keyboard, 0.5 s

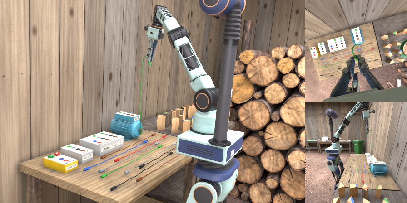R -11 100 1904, -16 98 9, 50 0 86, 13. Base. Camera 646, 1 19 98, 100 -6 0

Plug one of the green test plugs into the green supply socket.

> d21 f82 s38 x6
